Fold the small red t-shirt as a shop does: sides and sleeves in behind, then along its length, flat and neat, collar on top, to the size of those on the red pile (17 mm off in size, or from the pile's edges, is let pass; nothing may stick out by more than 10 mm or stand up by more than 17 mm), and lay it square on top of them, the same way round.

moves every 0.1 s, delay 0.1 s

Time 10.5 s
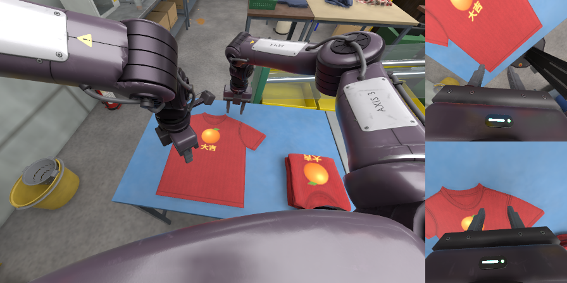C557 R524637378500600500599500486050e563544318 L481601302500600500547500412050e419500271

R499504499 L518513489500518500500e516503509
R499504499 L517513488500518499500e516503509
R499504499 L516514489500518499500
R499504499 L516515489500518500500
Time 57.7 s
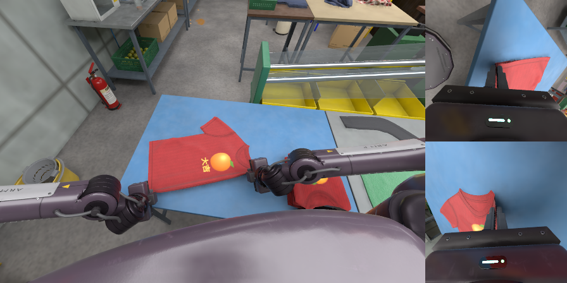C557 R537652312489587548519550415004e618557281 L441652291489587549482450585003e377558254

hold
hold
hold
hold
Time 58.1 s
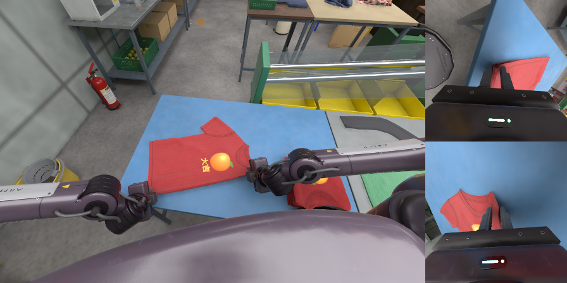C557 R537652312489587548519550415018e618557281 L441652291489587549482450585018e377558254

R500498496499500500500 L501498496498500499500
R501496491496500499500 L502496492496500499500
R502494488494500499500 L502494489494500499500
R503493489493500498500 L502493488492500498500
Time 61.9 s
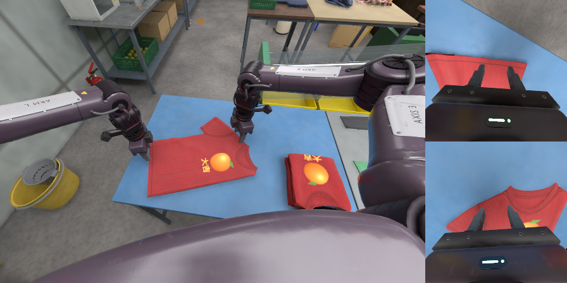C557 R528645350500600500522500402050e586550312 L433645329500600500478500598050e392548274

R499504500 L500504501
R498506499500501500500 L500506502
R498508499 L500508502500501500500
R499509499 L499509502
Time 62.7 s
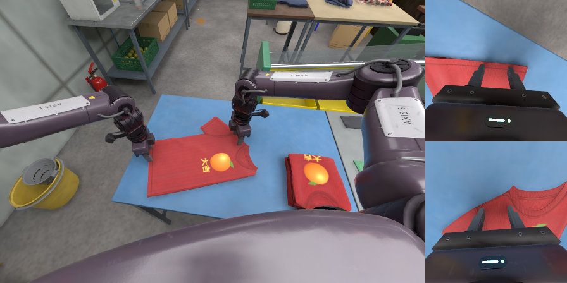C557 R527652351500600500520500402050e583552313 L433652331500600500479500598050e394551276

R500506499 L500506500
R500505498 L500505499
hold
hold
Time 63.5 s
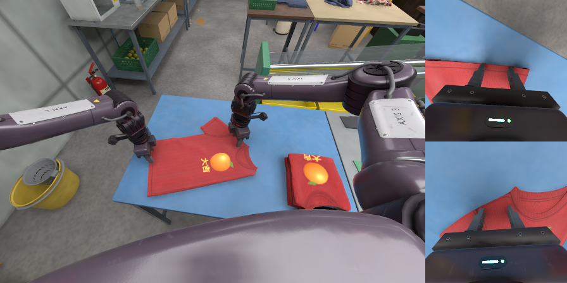C557 R527655351500600500520500402050e582554313 L433655331500600500480500598049e395552277

R501502496500500500492 L500503496500500500492
L500503496
R501502497500500499497 L500503495499500500497
R501502496
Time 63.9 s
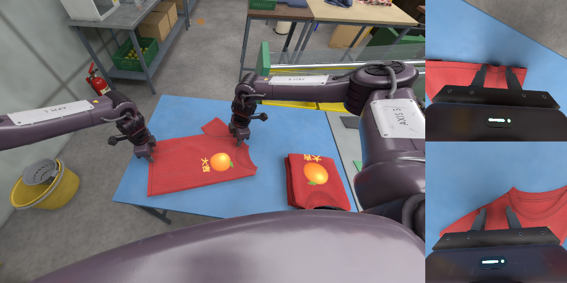C557 R527655350500600500520500402039e583554313 L433655331500600500480500598038e394552277

R501502496500500500497 L500503496500500500497
R501502496 L500503495
R501502496500500500497 L500503495499500500497
hold
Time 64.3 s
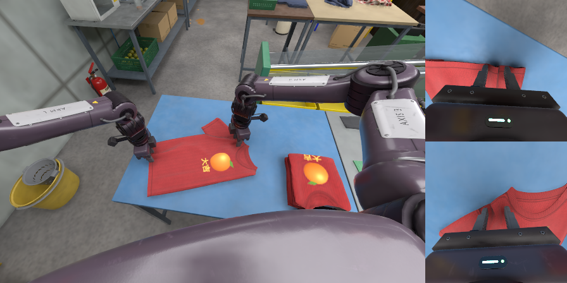C557 R527655349500600500520501402033e583554313 L433655330500600500480500598032e394552276

R501502497499500500497 L500503496500500500497
R501502496
R501502496500500499497 L500503496500500500497
R502502496 L500503495
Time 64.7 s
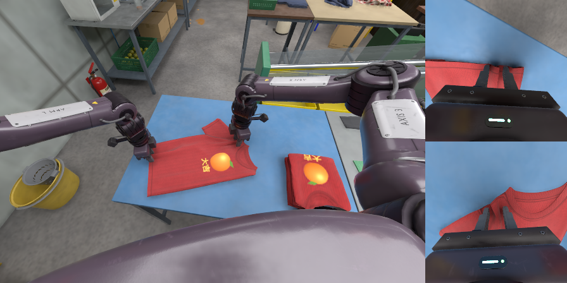C557 R527655349500600500520500402027e584554313 L433655329500600501480499598026e393552276

R502502496500500500497 L500503495499500500497
L500503495
R501502497500500500497 L500503496499500500497
R501502496 L500503496
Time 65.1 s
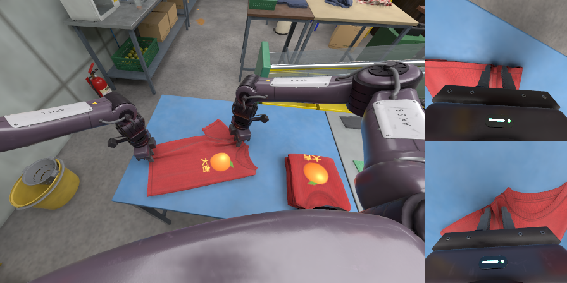C557 R527655348499600500520501402020e584554312 L434655328500600500480500598020e393552276

R501502496500500499497 L500503496500500500497
R501502496 L500503495
R501502496499500500497 L500503495499500500496
R502502496 L500503495499500500500
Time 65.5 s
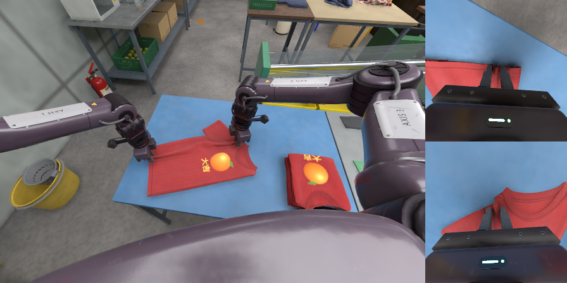C557 R527655347500600500520500402014e585554312 L434655328500600500480500598014e393552276

R502502496500500500493 L500503496500500500493
R502502496500500499493 L500503495500500500493
R501502496500500499495 L500503495
R501502496
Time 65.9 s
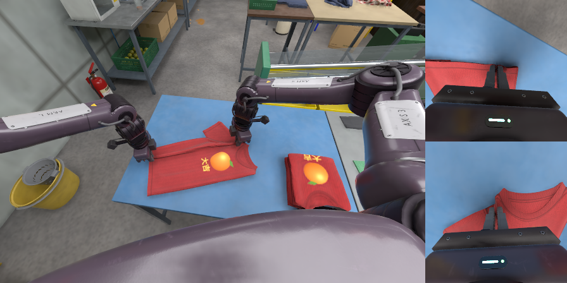C557 R528655346500600501520500402004e585554312 L434655327500600501480499598005e392552275

R501502496 L500503496
hold
R501502497499500500500 L500503496
hold
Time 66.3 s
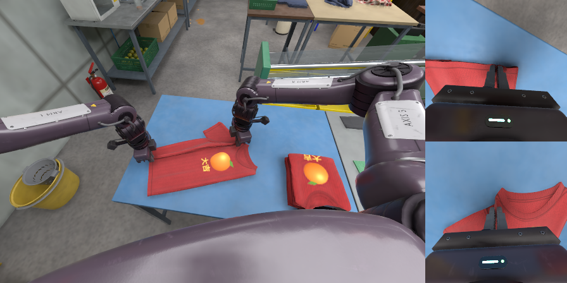C557 R528655346500600500520500402004e585554312 L434655326500600501480499598005e392552275

R501502497 L499502496
hold
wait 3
R502501497
R502500496 L500501496
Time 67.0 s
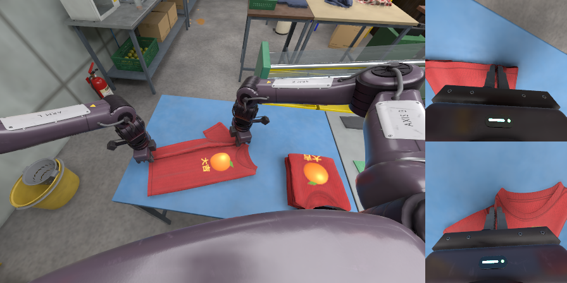C557 R528655346500600500520500402004e586554312 L434655326500600501480499598005e392552274

R502498495 L500499494
R501495494 L500496494
R501493494 L501493493500500500495
R502491493 L501491492
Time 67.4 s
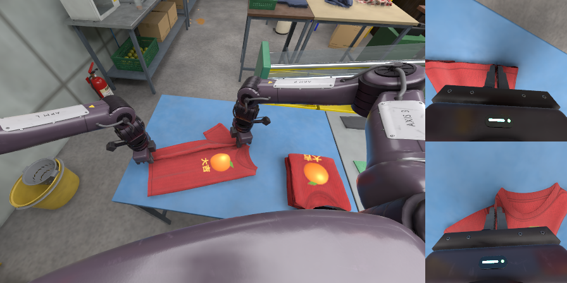C557 R528654344500600500520500402004e587553311 L434654324500600500480500598005e391551273

R503490491 L501490491
R503489490 L501489490
R503488490 L501488490499500500500
R502486489499500500500 L502486489
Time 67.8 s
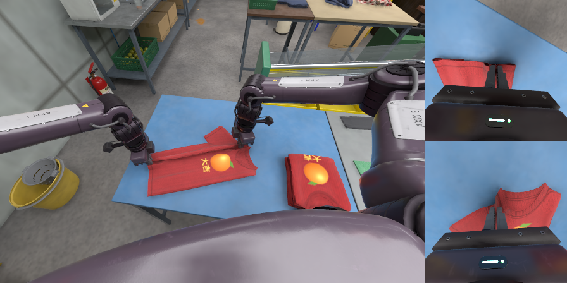C557 R530649340500600500520500402004e591551309 L435649320500600500480500598003e389549271

R503485488498500499500 L502486487498500500500
R503485487497500499500e500487500 L502485486496500499500e500488499
R503484486495500499500e498482501 L502484486495500499500e501483500
R503483485494500499500e496482501 L502483486494500499500e504482502
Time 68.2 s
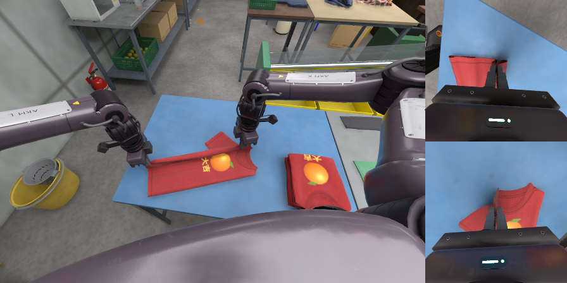C557 R531643335501600496520496402004e592545308 L436643315501600496480504598003e387543269

R503483484493500498500e495482502 L503483485492500499500e505482503
R503483484491500498500e493482502 L503482484491500498500e505485503
R503482484490500498500e491483502 L503483484491500498500e506486503
R503482484490500498500e491483502 L503483484490500498500e508484504
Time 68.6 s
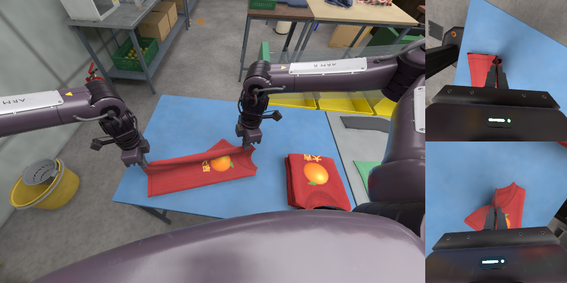C557 R532635329503599484520484403004e590537308 L437635309503599484480516597003e389536270

R503482484489500498500e489482502 L503482483489500498500e510483505
R503482484489500498500e488483502 L503482483489500498500e509482504
R503483484490500498500e489484501 L504482484490500498500e510483504
R504484483491500498500e489483501 L503483484491500498500e510484503
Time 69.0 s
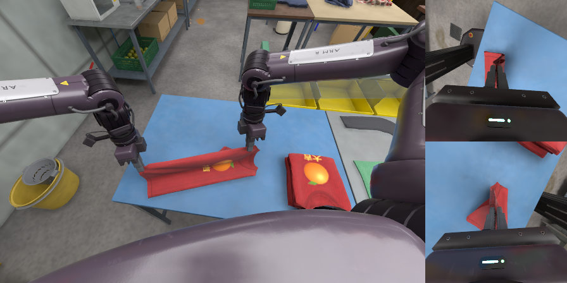C557 R533627322506595469519468407004e587530308 L438627302506595469481532593003e392528270

R504484483491500498500e489483500 L503484484491501498500e508488503
R503484485492500498500e489484499 L503485485492500498500e508488502
R503485486493500498500e491485498 L502486486493500499500e508487501
R502486486494500499500e494489498 L502486486494500499500e506490500
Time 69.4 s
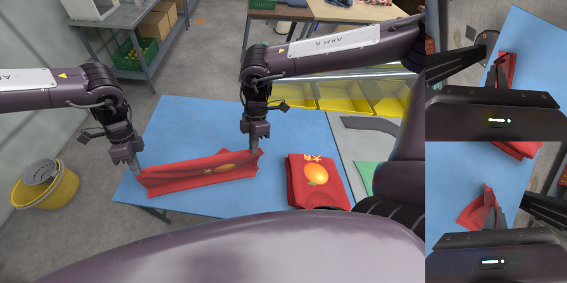C557 R535621316509590457518457412004e584522307 L440621296509590458482543588003e395522270

R502487487496500499500 L503487487495500499500e503493499
R503489488497499499500 L502489488e502493498
R502490490e498493498 L502490490498500500500e502492498
R502491491498500500500e497491497 L501491491498500500500e503492498
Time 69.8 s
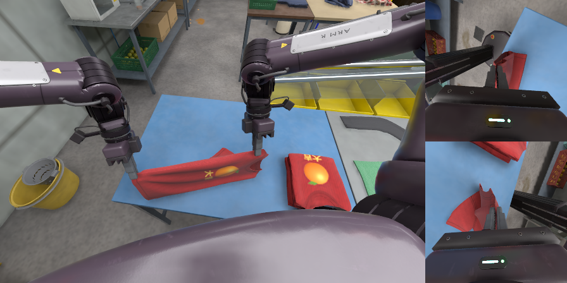C557 R536615310510587452518451414004e585519305 L441615291510587453482548586003e395518268

R502493492e497492497 L501492492e503492498
R501494494 L501494494499500499500e502495498
R501495495 L501496495
R500497497
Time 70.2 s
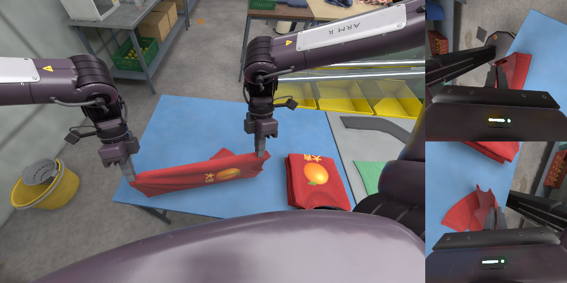C557 R536612308510587451518450415004e585516303 L441612288510587451483550585003e395516266

hold
L500499499
hold
hold
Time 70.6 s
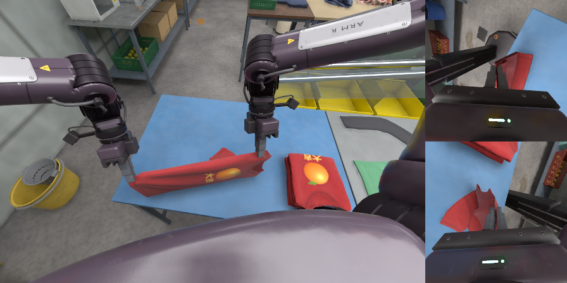C557 R536612308510587451518450415004e585516303 L441612288510586451483550585003e395516266

hold
hold
R500500498
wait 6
R501500496 L501501496
R502502493 L501502493
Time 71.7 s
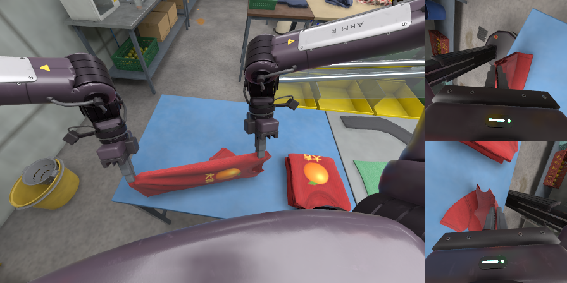C557 R536612307510587451518450415004e586517303 L441612287510587451483550585003e395516266

R502504490 L502504490
R502506489 L502506488
R502508488 L502508488
R502509489 L502509488
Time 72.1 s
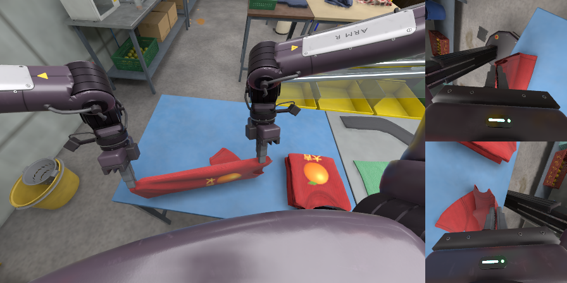C557 R537615303510587451518450415004e588519303 L442615283510587451483550585003e393518265

R502507491 L502508490
R501505493 L501505493
R501503495 L500502496
hold
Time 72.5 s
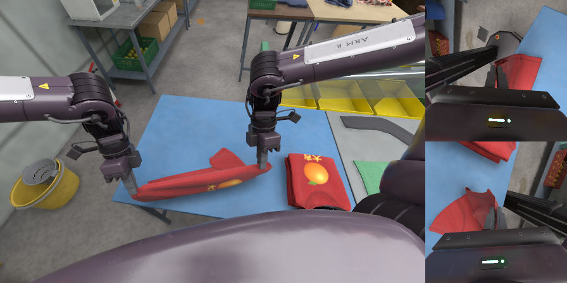C557 R538618300510587451518450415004e590520303 L443618280510587451483550585003e391519265

R500499499
hold
hold
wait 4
R499499502 L500500502
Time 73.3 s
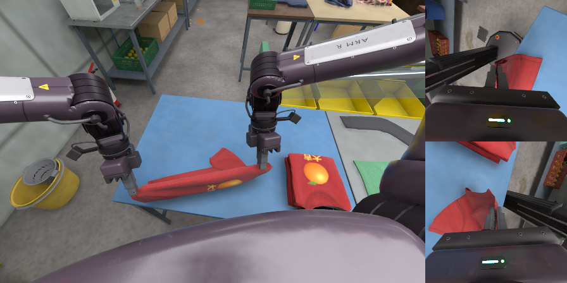C557 R538618300510587451518450415004e590520303 L443618280510586451483550585003e391519265

R499499506 L499499506
R498499510 L498499510
R498499512 L497499512
R497499513e486496506 L497499513
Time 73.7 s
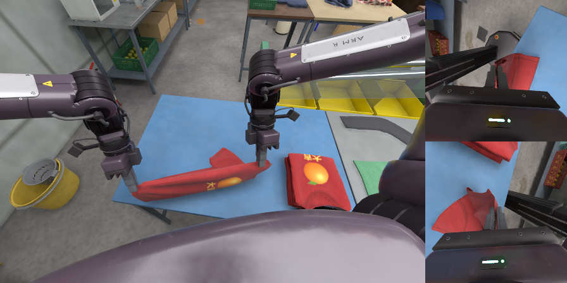C557 R537618304510587451518450415004e587520304 L442618284510586451483550585003e393519267

R497500514 L497500514
R497501516 L496501515
R496502516 L496502517
R496504517 L497504518
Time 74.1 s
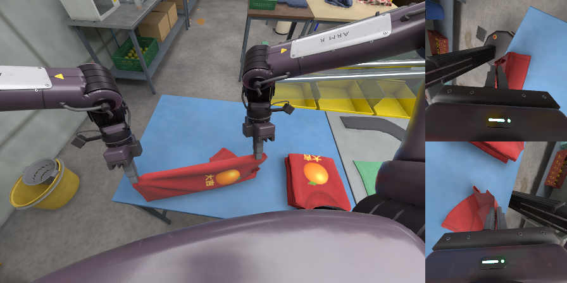C557 R536618311510587451518450415004e582519307 L440618291510586451483550585003e397519271

R497507517 L496507517
R497510516 L496510516
R497511515 L497512515
R497512514 L497513513
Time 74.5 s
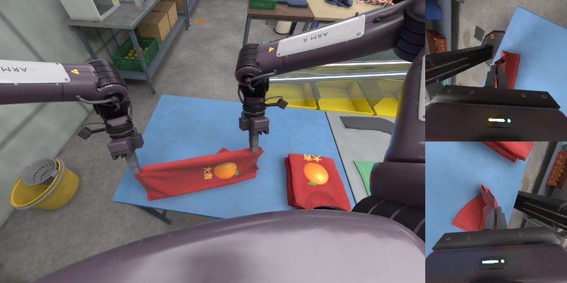C557 R534622319510587451517450415004e576522310 L439622299510586451483550585003e402522276

R497513512 L497513511
R497513510 L498513510
R498512509 L498512509
R499512507 L498511507
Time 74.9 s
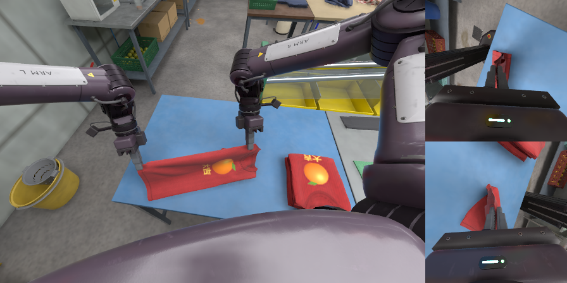C557 R533628324510587451518450415004e571526313 L438628305510586451483550585003e406526280

R499510506 L499510506
R499508504 L499509504
R499507503 L499507503
hold
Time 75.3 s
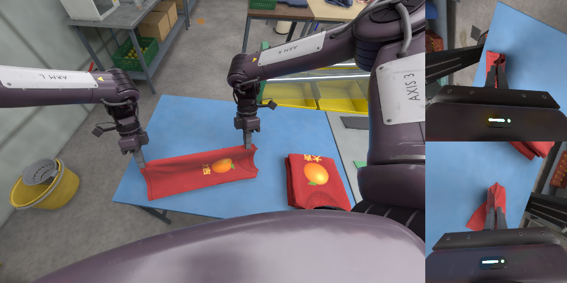C557 R532633327510587451518450415004e568528314 L437633308510586451483550585003e408529282

R500500499
L500499499
hold
hold
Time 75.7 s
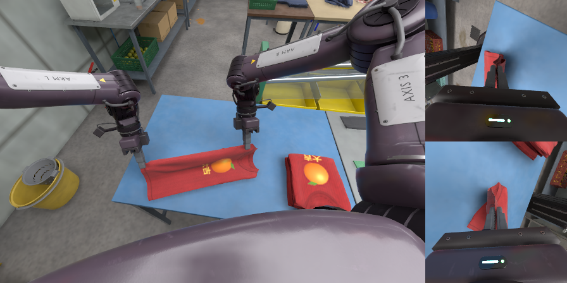C557 R532633328510587451518450415004e568529314 L437633308510587451483550585003e408529282

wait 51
R500500499 L500500498
R500502500 L500503500
R500505501 L499505502
R499508503 L499507503
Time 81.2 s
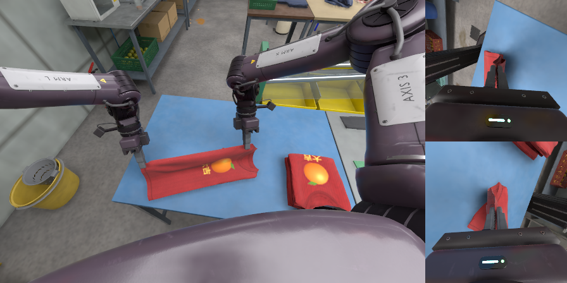C557 R532634328510587451518450415004e567529315 L437634309510586451483550585003e408530283

R499509505e486506504 L499509504
R499510506 L499511505
R499510507 L498511507
R498511508 L498511508e509516508
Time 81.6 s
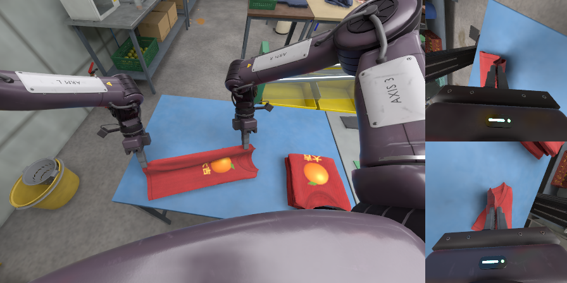C557 R532639331510587451518450415004e563532316 L436639311510586451483550585003e411533285

R498511510e486518505 L498510509e510516508
R497511511e484519505 L498510510
R497510512 L498510512
R498510512 L497511511
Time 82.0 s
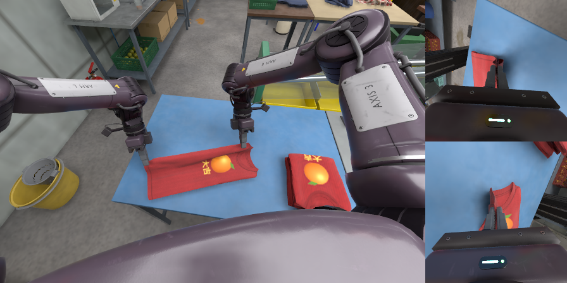C557 R530644336510587451518450415004e558538318 L436644316510586451483550585003e416539288

R498510511 L498511510
R497510509 L498510510
R497509509 L499510509
R499509508 L498509507
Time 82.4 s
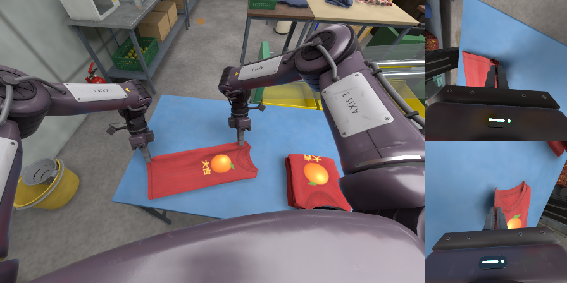C557 R529649341510587451518450415004e551544318 L434649322510586451483550585003e422545291

R499508506 L498507505
R499506504 L499506504
R499504503 L499505503
hold
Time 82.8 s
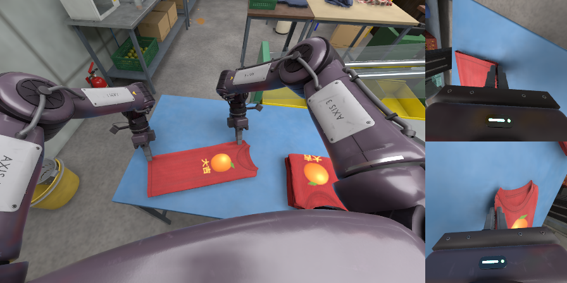C557 R528652345510587451518450415004e547548318 L434652325510586451483550585003e426549292

R500500499
hold
hold
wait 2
L500499497
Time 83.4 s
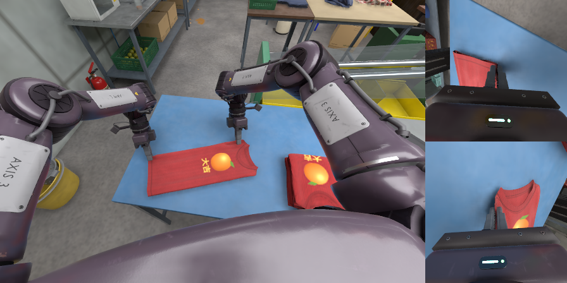C557 R528653345510587451518450415004e546548318 L434653325510586451483550585003e426550292

L500499496
hold
hold
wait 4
R501499497500500500514 L500499497500500500515
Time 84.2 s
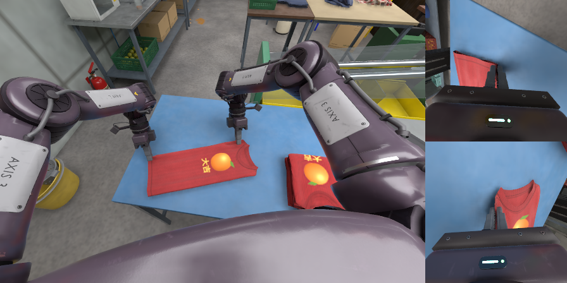C557 R528653345510587451518450415004e546548318 L434652325510586451483550585003e426550292

hold
hold
hold
hold
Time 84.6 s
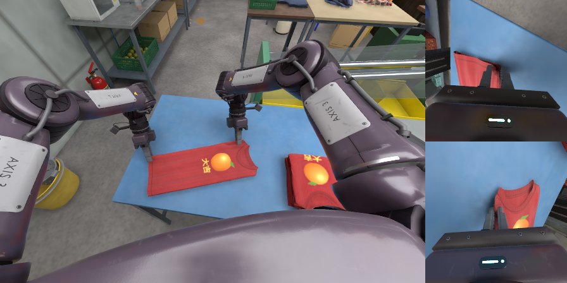C557 R528653345510587451518450415018e547548318 L434652325510586451483550585018e426549292

hold
R500499498
R500498500502500500500 L500498499502500501500
R500496503505500501500 L499496502505500501500
R499493505508500501500 L498494505508500502500
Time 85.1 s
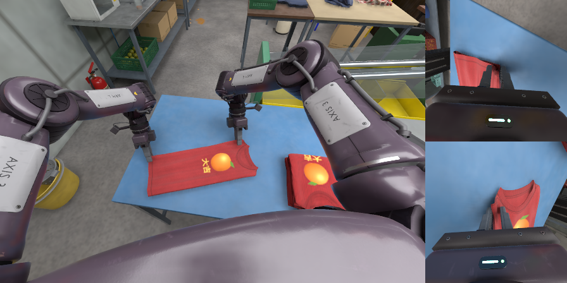C557 R528652346510588453518452414018e549546318 L434652325510588453482548586018e423548291

R498492507510500502500 L498492506510500502500
R498490508511500502500e522493499 L498489508511500502500e478490493
R498488507511500502500e525495499 L498487508511500502500
R499485505511500502500e523493497 L499486506511500502500
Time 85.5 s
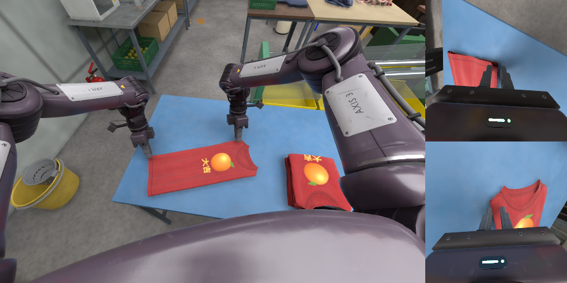C557 R527649350507594467519466408018e560542318 L433648329507594467481534592018e413542287

R500484504511500503500e524488495 L499485503511500502500
R499486501509498503500e519489495 L500486501510495503500
R499488499507496502540e514494496 L500488500508489504540
R499491499507494502540e511497497 L500491499506485504540
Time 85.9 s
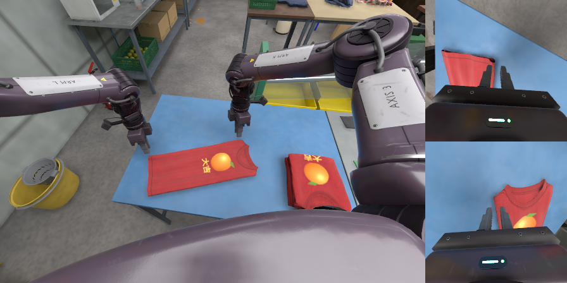C557 R527642352504598482522481404018e570536316 L433642331504598482475518595018e404536282

R498492500507493502540 L500492498506484503540
R498492499506493502540 L501492498506484503540
R497493498506493502540 L501493497506484503540
R496493498507493502500 L501493497506485502531
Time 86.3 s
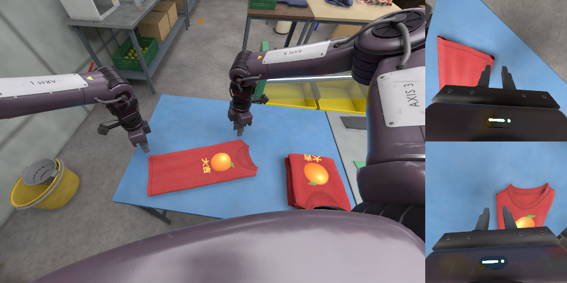C557 R526639352502600492532492406043e576534314 L433639331502600492452508587038e398535277

R495494498506493502500e511504497 L501494497506485502500
R495494499504494502500e507507499 L502494496505484502500
R496495498502494501500 L502495495502484501500
R494495498500493500500 L502495496500485500500
